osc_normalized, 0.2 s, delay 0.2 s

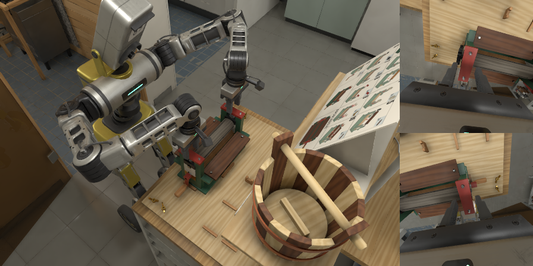R 423 -51 1120, 0 0 -100, 4 -100 0, 41. L 412 200 1119, 0 0 -100, 4 -100 0, 41. Base. Camera 819 -457 1932, -41 47 -79, 77 64 -2

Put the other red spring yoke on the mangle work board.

[0.000, 0.002, -0.035, 0.000, 0.000, 0.000, 0.25, -0.001, 0.001, -0.030, 0.000, 0.000, 0.000, 0.25, 0.000, 0.000, 0.000]
